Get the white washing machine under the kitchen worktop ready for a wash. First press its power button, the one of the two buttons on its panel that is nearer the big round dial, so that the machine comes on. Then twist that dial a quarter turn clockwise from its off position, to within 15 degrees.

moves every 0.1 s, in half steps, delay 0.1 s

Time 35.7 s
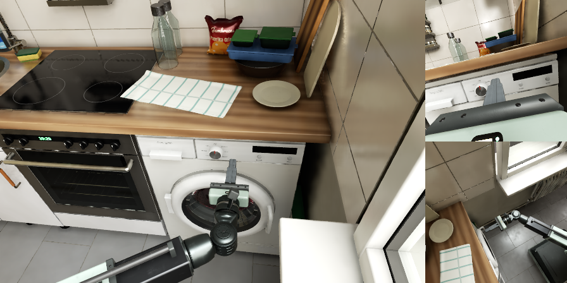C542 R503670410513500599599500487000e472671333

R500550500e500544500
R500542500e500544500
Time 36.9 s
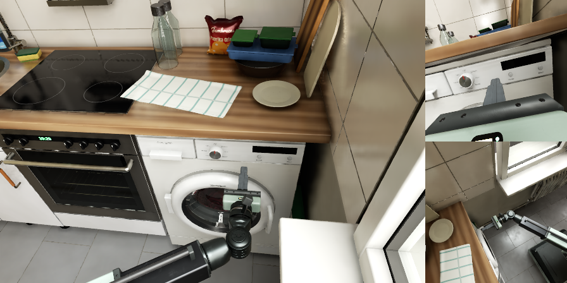C542 R515682416513503599599500487000e484680338

R551508550496500501500
R528504541
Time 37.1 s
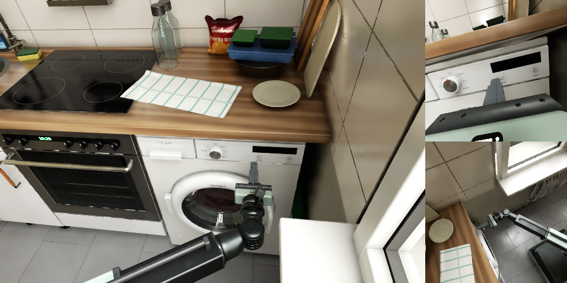C542 R524683423512505599599501488000e495680347

R514502532
R506500525
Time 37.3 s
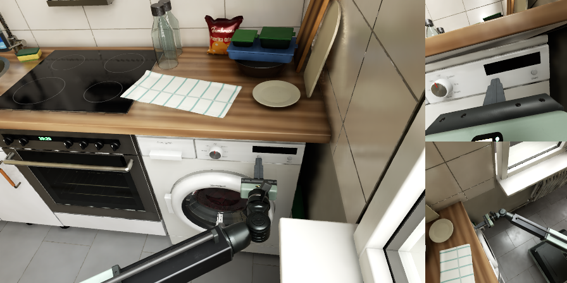C542 R527684427512505599599501488000e497680350

R503500520
R500498510
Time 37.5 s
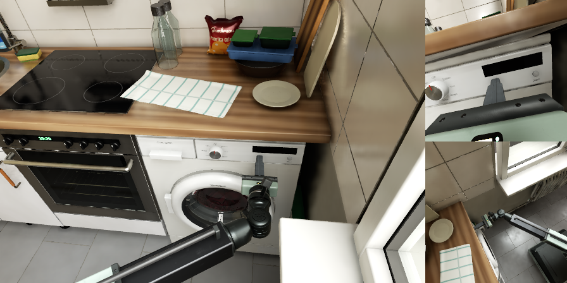C542 R527684430512506599599501487000e497680352

hold
hold
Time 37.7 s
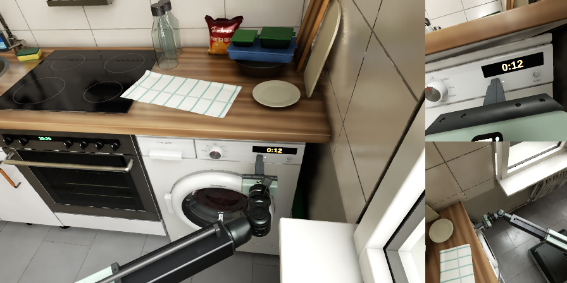C542 R527684430513505599599501487000e497680352

R498498492
R492498477500500500540
R472496461502500500540
